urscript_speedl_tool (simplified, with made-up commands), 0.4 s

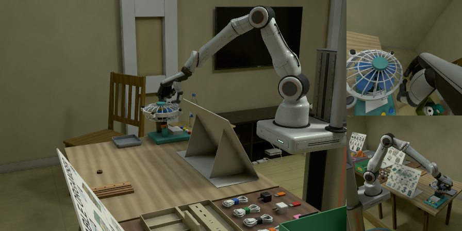R -32 458 1954, -9 99 -11, -94 -5 34, 14, tips 24 42 155, 24 92 156, 9 61 105, -14 58 90, -31 56 81. Base. Camera 631, 0 26 97, 100 1 0

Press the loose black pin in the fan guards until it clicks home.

speedl(in_tool([0.002, 0.001, -0.005, 0.00, 0.00, 0.00]), a=5)
rq_move(231)
set_thumb([0.000, 0.003, 0.000])
set_index([0.000, -0.003, 0.000])
set_middle([0.000, 0.000, 0.000])
set_ring([0.000, -0.001, 0.007])
set_little([0.001, -0.003, 0.008])
set_base([0.000, 0.000, 0.000])
